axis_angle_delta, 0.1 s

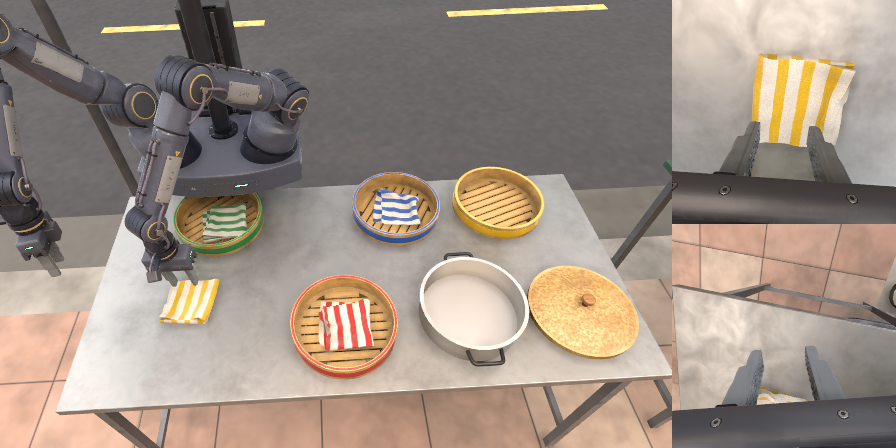R 440 -358 942, 14 1 -99, -96 -23 -14, 40. L 446 -81 846, 1 9 -100, -9 -99 -9, 45. Base. Camera 1112 280 1796, -65 3 -76, 7 100 -2

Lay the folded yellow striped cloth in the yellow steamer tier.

right position: 0.0 0.0 0.0
left position: 0.1 0.3 -0.4; rotation: -0.91 0.42 0.03 0.4
base: 0.0 0.0 0.0
